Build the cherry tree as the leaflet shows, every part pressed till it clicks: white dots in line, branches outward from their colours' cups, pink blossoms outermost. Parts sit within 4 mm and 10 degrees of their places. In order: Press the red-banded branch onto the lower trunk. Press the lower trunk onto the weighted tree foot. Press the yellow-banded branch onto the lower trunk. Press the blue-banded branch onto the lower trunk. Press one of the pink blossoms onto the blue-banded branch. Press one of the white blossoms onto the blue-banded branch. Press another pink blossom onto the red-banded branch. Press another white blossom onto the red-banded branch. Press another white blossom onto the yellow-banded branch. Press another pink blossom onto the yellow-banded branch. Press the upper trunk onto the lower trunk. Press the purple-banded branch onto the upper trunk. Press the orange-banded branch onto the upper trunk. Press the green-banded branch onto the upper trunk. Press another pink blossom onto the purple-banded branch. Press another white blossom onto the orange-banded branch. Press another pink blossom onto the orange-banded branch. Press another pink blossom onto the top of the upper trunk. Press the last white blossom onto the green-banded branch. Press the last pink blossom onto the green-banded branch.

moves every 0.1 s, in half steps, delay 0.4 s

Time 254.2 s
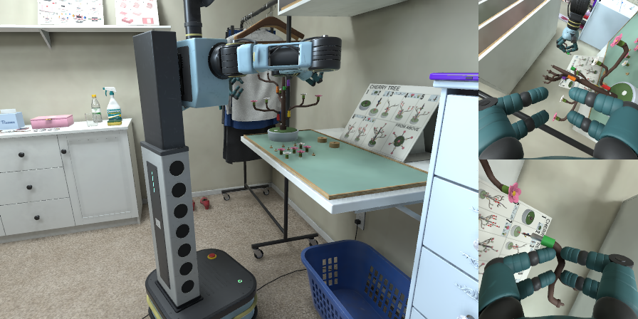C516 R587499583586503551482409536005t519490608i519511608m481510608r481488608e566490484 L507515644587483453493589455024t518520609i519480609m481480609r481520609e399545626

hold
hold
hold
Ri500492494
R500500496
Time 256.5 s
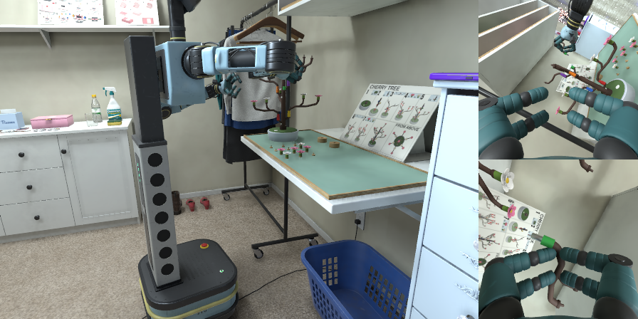C516 R568498587594500533486409539003t519490607i519509607m481510608r481489608e528490494 L503515662575483436484589458024t518520609i519480609m481480609r481520609e395545668

Rt500510492i500485486m500484486r500517484 B498527479
B499515489
Ri500484485m500484484r500518482
hold
hold
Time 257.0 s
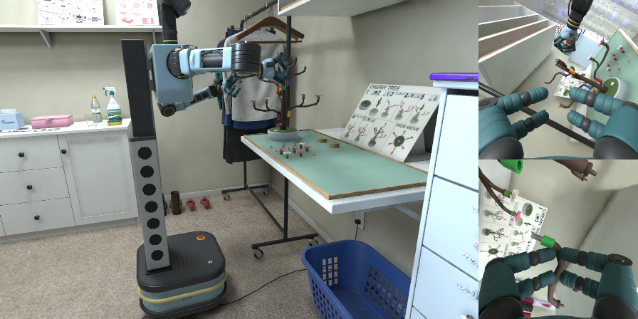C516 R558498591598500521491409541003t519490607i519509607m481510608r481489608e507490503 L503515674566482427479589460024t518520609i519480609m481480609r481520609e396545692

hold
hold
hold
hold
hold
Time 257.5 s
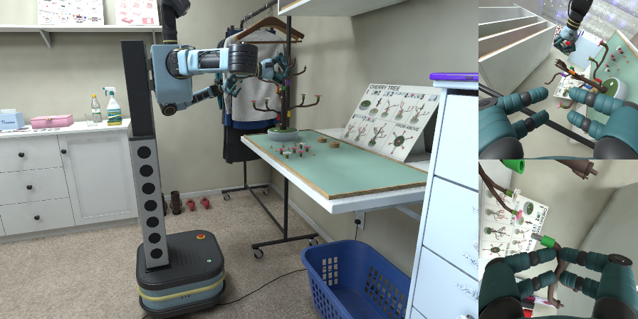C516 R558498591598500520491409540003t519490607i519509606m481510607r481489608e506490504 L503515673566483427479589460024t518520609i519480609m481480609r481520609e396545693

R509502522500508500500
R516506551500516498500
R515510579500526498500
R502514586500532500500e562510649
R491524566502528500500t500511491i500484487m500484485 Le500500500
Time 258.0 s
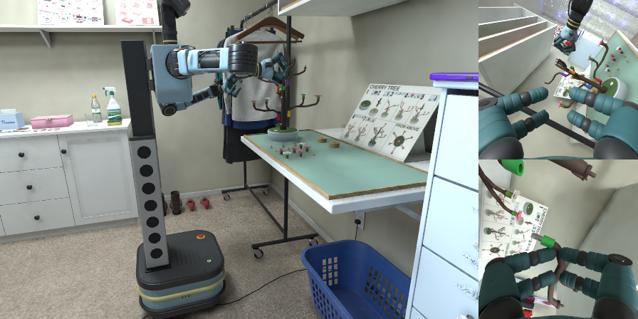C516 R559498593598500518492409541002t519490607i519509606m481510607r481489608e507490505 L503515673566483427479589460024t518520609i519480609m481480609r481520609e396545693

R484530537502518500500
R487524513
R492514500
hold
hold
